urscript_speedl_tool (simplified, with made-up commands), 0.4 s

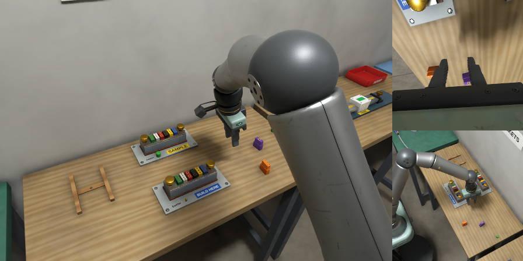R 132 528 608, 19 98 7, -36 0 93, 35. Camera 632, 2 64 77, 100 -3 0

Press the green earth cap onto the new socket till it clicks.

speedl(in_tool([-0.176, 0.053, 0.052, -0.36, -0.21, -1.41]), a=5)
rq_move(175)
